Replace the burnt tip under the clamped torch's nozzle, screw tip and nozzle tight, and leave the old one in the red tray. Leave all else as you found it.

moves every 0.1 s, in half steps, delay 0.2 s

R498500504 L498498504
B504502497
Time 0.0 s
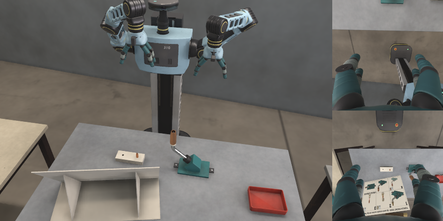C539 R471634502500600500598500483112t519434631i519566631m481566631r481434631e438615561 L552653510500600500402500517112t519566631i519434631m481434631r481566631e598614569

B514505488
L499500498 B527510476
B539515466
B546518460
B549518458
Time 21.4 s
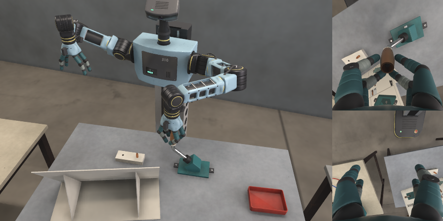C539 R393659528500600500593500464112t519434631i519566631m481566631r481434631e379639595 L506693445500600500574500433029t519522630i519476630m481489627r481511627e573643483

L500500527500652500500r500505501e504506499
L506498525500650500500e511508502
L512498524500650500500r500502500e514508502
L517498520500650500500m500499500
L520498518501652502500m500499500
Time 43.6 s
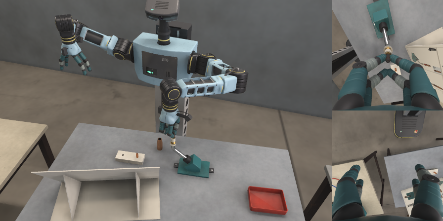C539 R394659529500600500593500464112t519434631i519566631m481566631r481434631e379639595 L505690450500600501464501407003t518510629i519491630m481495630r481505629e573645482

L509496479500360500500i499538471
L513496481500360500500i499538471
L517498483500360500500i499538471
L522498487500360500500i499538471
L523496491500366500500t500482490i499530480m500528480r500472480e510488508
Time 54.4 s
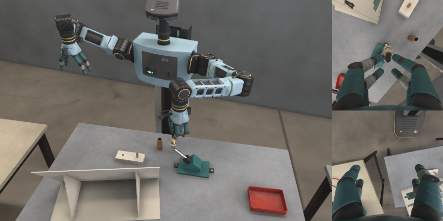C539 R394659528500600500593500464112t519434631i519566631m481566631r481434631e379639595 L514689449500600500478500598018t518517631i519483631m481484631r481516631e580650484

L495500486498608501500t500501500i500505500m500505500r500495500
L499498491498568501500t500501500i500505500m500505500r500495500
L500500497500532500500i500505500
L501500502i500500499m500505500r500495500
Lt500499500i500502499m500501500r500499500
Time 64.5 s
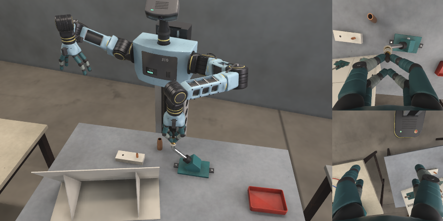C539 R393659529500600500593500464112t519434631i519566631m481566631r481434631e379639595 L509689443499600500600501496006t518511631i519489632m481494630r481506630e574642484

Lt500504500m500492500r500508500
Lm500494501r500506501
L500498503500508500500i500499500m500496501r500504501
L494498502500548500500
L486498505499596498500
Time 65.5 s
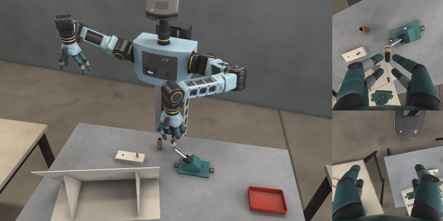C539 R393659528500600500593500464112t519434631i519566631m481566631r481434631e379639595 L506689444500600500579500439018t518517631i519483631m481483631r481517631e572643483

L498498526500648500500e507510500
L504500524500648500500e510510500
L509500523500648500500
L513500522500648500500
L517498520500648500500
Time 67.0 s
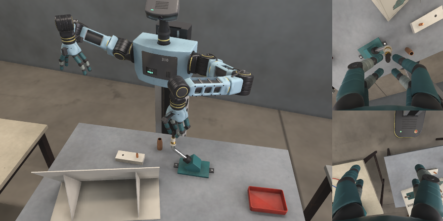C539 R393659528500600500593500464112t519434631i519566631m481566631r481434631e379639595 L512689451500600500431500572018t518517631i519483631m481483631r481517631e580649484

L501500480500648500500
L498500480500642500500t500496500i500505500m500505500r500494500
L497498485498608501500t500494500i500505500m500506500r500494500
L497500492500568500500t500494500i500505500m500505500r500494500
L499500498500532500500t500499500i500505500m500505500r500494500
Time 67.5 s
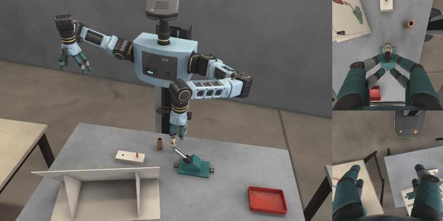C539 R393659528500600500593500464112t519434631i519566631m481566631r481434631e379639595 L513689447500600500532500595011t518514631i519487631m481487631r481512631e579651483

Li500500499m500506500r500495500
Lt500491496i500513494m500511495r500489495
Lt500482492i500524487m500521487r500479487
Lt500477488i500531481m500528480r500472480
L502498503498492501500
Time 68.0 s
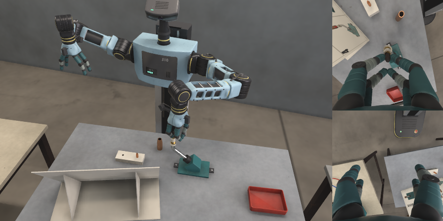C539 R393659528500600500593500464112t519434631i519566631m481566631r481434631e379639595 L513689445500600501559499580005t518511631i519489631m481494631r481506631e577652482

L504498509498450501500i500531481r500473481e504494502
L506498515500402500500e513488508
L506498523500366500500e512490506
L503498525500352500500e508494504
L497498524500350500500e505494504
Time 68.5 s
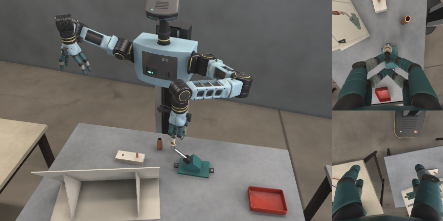C539 R394659528500600500593500464112t519434631i519566631m481566631r481434631e379639595 L514689447500600500529500596003t518509631i519490631m481495630r481505630e579651483

L492498523500350500500e498492501
L488498521500350500500e496490501
L484498516500348500500e492488499
L482498513501348502500
L479498508501348502500
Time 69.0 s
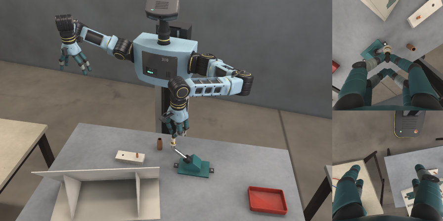C539 R394659529500600500593500464112t519434631i519566631m481566631r481434631e379639595 L512689452500600500428501569003t518509631i519490631m481495630r481505630e580650484

L478498503500350500500
L479498498500350500500
L480498492500350500500e478484496
L482498488500348500500e479482498
L486498483500348500500
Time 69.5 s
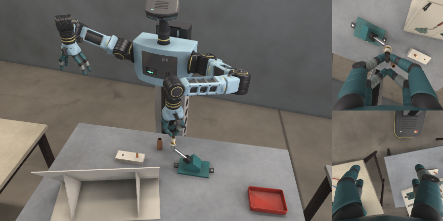C539 R393659528500600500593500464112t519434631i519566631m481566631r481434631e379638595 L507689453500600500406500466003t518509631i519490631m481495630r481505630e577648483

L491498480500350500500
L495498479500350500500
L501498477499350498500
L507498478499350498500
L511498480499350498500e495486503
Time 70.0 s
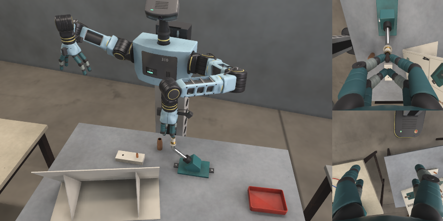C539 R393659528500600500593500464112t519434631i519566631m481566631r481434631e379639595 L504689448500600501490501401003t518509631i519490631m481495630r481505630e573645482

L515498482500350500500e501486504
L520498486500350500500e505486507
L522498489500350500500
L524496496500358500500
L518494497500398500500
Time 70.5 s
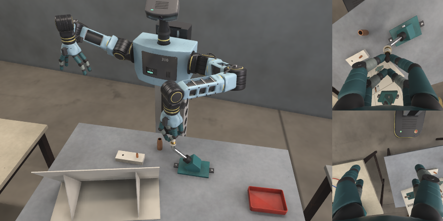C539 R394659528500600500593500464112t519434631i519566631m481566631r481434631e379639595 L507689444500600500585500447003t518509631i519490631m481495630r481505630e572642483

L510490500500446500500
hold
hold
hold
hold
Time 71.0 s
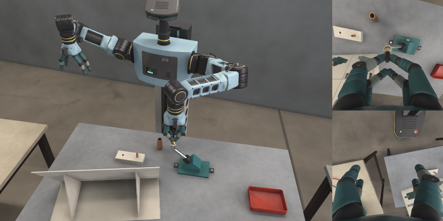C539 R394659528500600500593500464112t519434631i519566631m481566631r481434631e379639595 L509688443500600500600500500003t518509631i519490631m481495630r481505630e574641484

L502478503
L507460500
L534448489
L568454472497500500500
L607474454494502499500
L635494442490504497500
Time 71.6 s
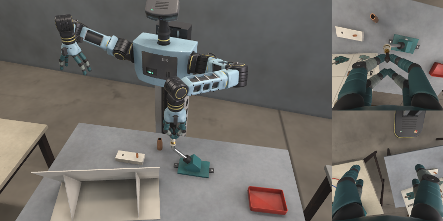C539 R393659528500600500593500464112t519434631i519566631m481566631r481434631e379639595 L510682443500600500600500500003t518509631i519490631m481495630r481505630e574640484

L649510434490504497500
L655516432489504495500e559520525
L655516432489504495500e551518523
L654516433488504494500
L654514433488504494500
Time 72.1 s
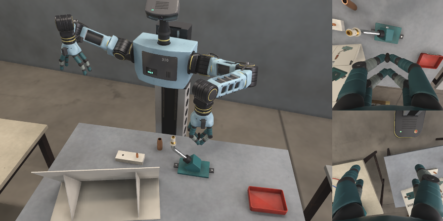C539 R394659528500600500593500464112t519434631i519566631m481566631r481434631e379639595 L537681430501600495600499498003t518509631i519490631m481495630r481505630e586643489

L654516433488504494500
L654518433488504494500
L652526435488504494500t500480489i499531480
L643542439487504492500
L630564445487504492500
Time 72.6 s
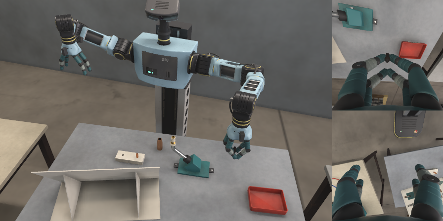C539 R394659528500600500593500464112t519434631i519566631m481566631r481434631e379639595 L569684416503599488600496494003t518509631i519490631m481495630r481505630e593647492

L607590454487504492500
L583610466487504492500
L554622479487506492500
L530620491488506494500e521538512
L512598499487506495500e524526513
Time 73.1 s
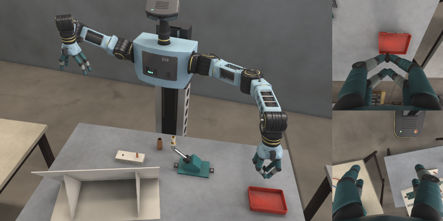C539 R394659528500600500593500464112t519434631i519566631m481566631r481434631e379639595 L595699404506598481599492492003t518509631i519490631m481495630r481505630e593653491

L502572503488504496500
L500540503
L498518504
hold
hold
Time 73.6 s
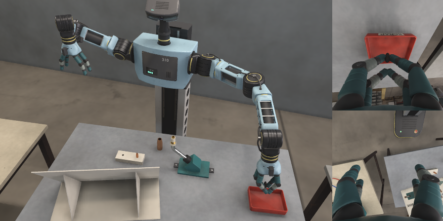C539 R394659528500600500593500464112t519434631i519566631m481566631r481434631e379639595 L599718402509596473599488489003t518509631i519490631m481495630r481505630e598659494

hold
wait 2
L498498501t501480490i499532480
L498498501499500498500
hold
hold
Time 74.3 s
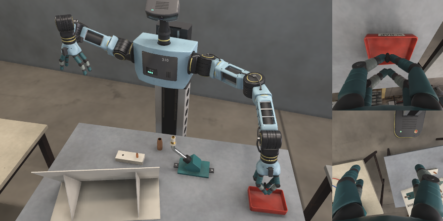C539 R394659528500600500593500464112t519434631i519566631m481566631r481434631e379639595 L599719402509596472599488489003t519509631i519490631m481495630r481505630e598659494

hold
L504512499500502500500
L511530495
L510548493502502499500
L509556496
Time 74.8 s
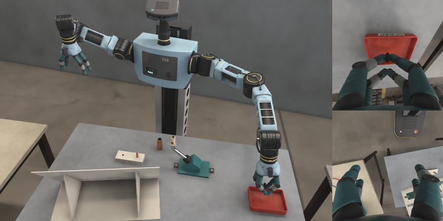C539 R394659528500600500593500464112t519434631i519566631m481566631r481434631e379639595 L599720402509596472598487489003t519509631i519490631m481495630r481505630e598659494

L502550499
L502538503t500485493i499525486m500521487r500479487
L500522503t500495498i500509496m500508496r500492496
Lt500501500i500499500m500499500r500501500
Lt500503500i500497500m500497500r500503500
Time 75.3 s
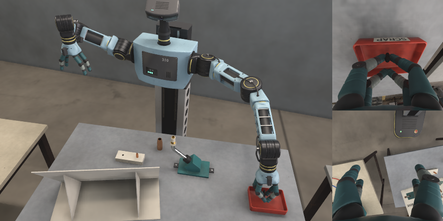C539 R394659528500600500593500464112t519434631i519566631m481566631r481434631e379639595 L601731401510596473598487488004t519510631i519490631m481495630r481505630e595663491

Lt500505500i500495500m500495500r500505500
Lt500508500i500492500m500491500r500510500
Lt500505500i500494500
Li500498500m500493501
Lr500504500
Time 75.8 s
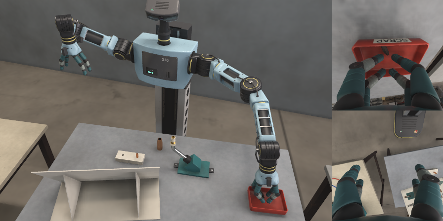C539 R394659528500600500593500464112t519434631i519566631m481566631r481434631e379639595 L601732401510596473598487488018t519517631i519483631m481488631r481512631e595663491

Lm500498500
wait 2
L500476503
L498452504
L482420510
L463400516500502500500
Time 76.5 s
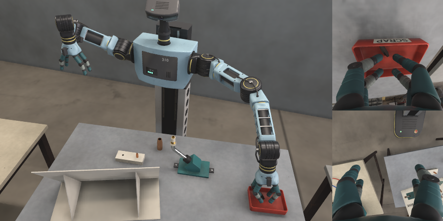C539 R394659528500600500593500464112t519434631i519566631m481566631r481434631e379639595 L601731401510596473598486488019t519518631i519482631m481483631r481518631e595663491

L424392531503508500500
L392394542507512500500
L369398550509514499500
L363400552512514499500t500502500i500498500m500497500r500502500
L362400553512516499500e475460486
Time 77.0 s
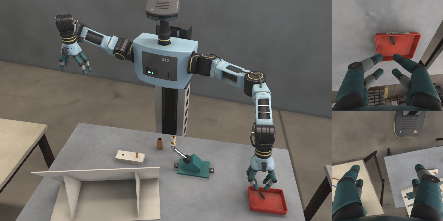C539 R394659528500600500593500464112t519434631i519566631m481566631r481434631e379639595 L590712405509596473598487484019t519518631i519482631m481483631r481518631e599657495

L360400555512516499500i500498500r500502500e463452479
L357404557512516499500
L352412558513516501500
L348426558513516501500
L342442560511518502500
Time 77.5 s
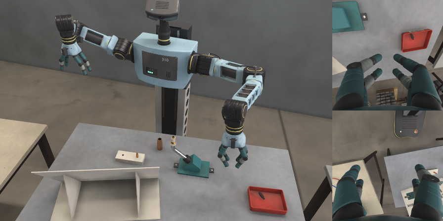C539 R394659528500600500593500464112t519434631i519566631m481566631r481434631e379639595 L561691416508597478595487473023t519520631i519480631m481480631r481519631e595649493

L337462564511518502500
L334480566511518502500e415468469
L332492567511516502500
L332498567510516503500
L332500567510516503500
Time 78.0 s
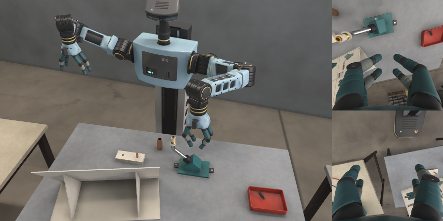C539 R394659528500600500593500464112t519434631i519566631m481566631r481434631e379639595 L528679428506599485591489461023t519520631i519480631m481480631r481520631e580641487

L332502567510516503500
L332504567510516503500
L335512567510518503500
L347540561511518505500
L367576554511518505500
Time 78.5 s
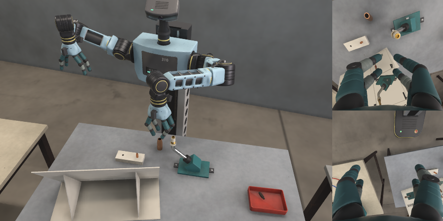C539 R393659528500600500593500464112t519434631i519566631m481566631r481434631e379639595 L492679442504600491586492450023t519520631i519480631m481480631r481520631e557637482

L407616538509516506500
L446642524508516504500
L479650512506512505500
L493642507505510504500e496560488
L499614506
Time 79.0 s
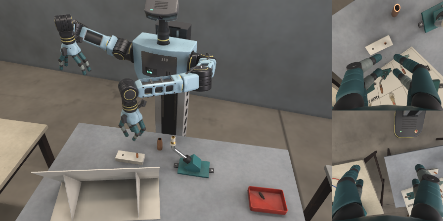C539 R393659529500600500593500464112t519434631i519566631m481566631r481434631e379639595 L466696451502600498579497439023t519520631i519480631m481480631r481520631e537644481

L501584504
L502548503
hold
hold
hold
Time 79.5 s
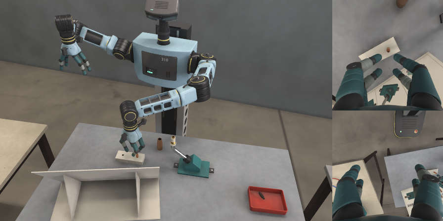C539 R393659529500600500593500464112t519434631i519566631m481566631r481434631e379639595 L465718452501600500577499436023t519520631i519480631m481480631r481520631e536654479

hold
hold
hold
L503500500
L504500499
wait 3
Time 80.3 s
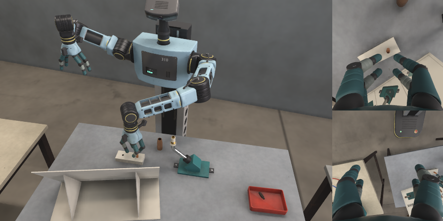C539 R393659529500600500593500464112t519434631i519566631m481566631r481434631e379638595 L465719452500600500577500436023t519520631i519480631m481480631r481520631e536654479

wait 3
L504514502498504501500
L504528502498506501500
L504542502500506500500
L504544502500504500500
L502542503
L502534503
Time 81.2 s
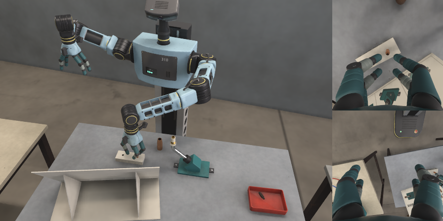C539 R393659529500600500593500464112t519434631i519566631m481566631r481434631e379638595 L465723452500600500575500434023t519520631i519480631m481480631r481520631e537656479

L502524503
hold
hold
Lt500495500i500505500m500505500r500496500
hold
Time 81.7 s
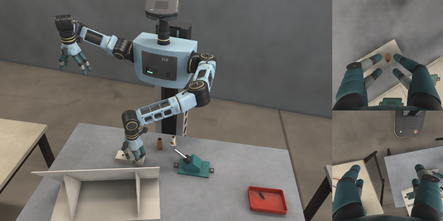C539 R393659529500600500593500464112t519434631i519566631m481566631r481434631e379638595 L465730452500600500575500433023t519520631i519480631m481480631r481520631e536660479

Lt500495500i500505500r500496500
Lt500495500i500505500m500505500r500496500
Lt500495500i500505500m500505500r500496500
Lt500495500i500505500r500496500
Lt500495500i500505500m500505500r500496500
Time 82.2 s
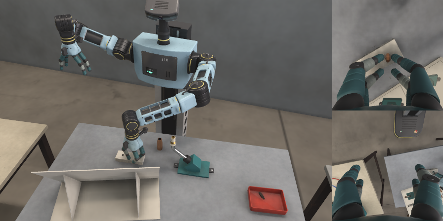C539 R393659529500600500593500464112t519434631i519566631m481566631r481434631e379638595 L465730452500600500575500433012t519514631i519485631m481485631r481516631e536660479

Lt500500499i500500499m500505500r500496500
Li500500499r500496500
Lm500505500r500496500
Lm500504500r500496500
Lr500496500
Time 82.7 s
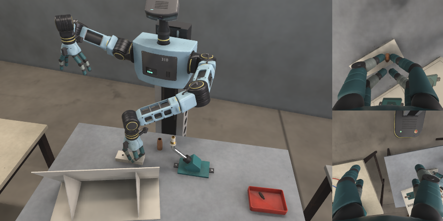C539 R393659529500600500593500464112t519434631i519566631m481566631r481434631e379638595 L465730452500600500575500433008t519512631i519487631m481491631r481510631e536659479

Lt500497499i500507498m500506498r500495498
Lt500489496i500519492m500517491r500483491
Lt500482491i500528484m500527482r500474483
Lt499481489i500529482m500528480r500472481
Lt499480489m500528480r500472481
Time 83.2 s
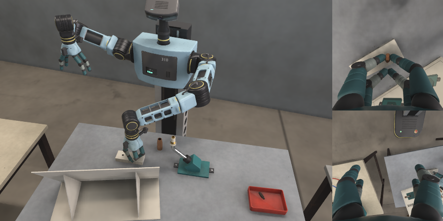C539 R393659529500600500593500464112t519434631i519566631m481566631r481434631e379638595 L465730452500600500575500433006t519511630i519489631m481495631r481507631e536660479

hold
Lt500482491
Li500529482
hold
hold
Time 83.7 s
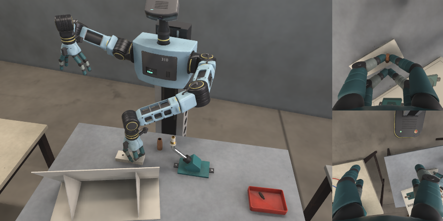C539 R393659528500600500593500464112t519434631i519566631m481566631r481434631e379638595 L465730452500600500575500433004t518510630i519490630m481496630r481506630e536660479

L503484500
L503468500
L504446499501490502500
L506428498501476502500
L506398498500466500500
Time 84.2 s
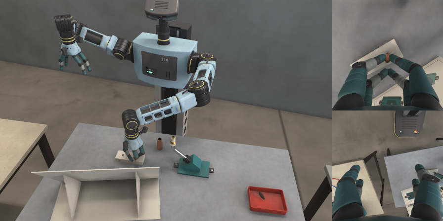C539 R393659528500600500593500464112t519434631i519566631m481566631r481434631e379638595 L465728452500600500575500433004t518510630i519490630m481496630r481506630e536659479

L508372497500464500500
L509354499500464500500
L512348499500464500500
L529350496502464499500
L553360492502464499500
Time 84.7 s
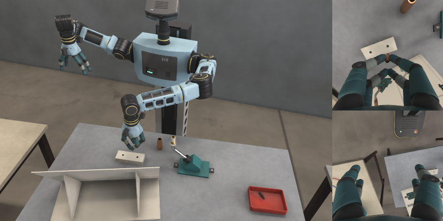C539 R393659528500600500593500464112t519434631i519566631m481566631r481434631e379639595 L466707451500600499587500451004t518510630i519490630m481496630r481506630e538649480

L591388483502464499500
L626422477502462499500
L650458473502462499500
L659484472502464499500e627494511
L646508475502468499500
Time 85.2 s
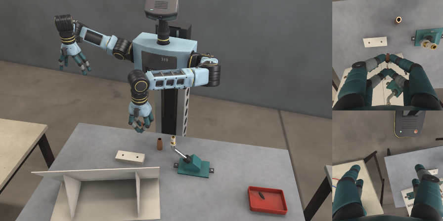C539 R393659529500600500593500464112t519434631i519566631m481566631r481434631e379638595 L479680449500600500597500476004t518510630i519490630m481496630r481506630e548637482

L625526480502472499500
L584540487
L546544492
L518534497i499529482
L506518501i499529482
